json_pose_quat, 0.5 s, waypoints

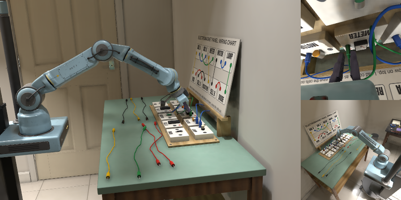R 806 -47 871, 49 2 -87, -1 100 2, 16. Base. Camera 468 -1476 1304, 10 96 -25, 99 -12 -6
{"arm": {"position": [0.806, -0.047, 0.871], "rotation": [0.254, -0.001, 0.967, 0.008], "gripper": 0.016}, "base": [0.000, 0.000, 0.000]}

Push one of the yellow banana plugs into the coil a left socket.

{"arm": {"position": [0.763, -0.013, 0.950], "rotation": [0.132, 0.182, 0.974, -0.019], "gripper": 0.021}}
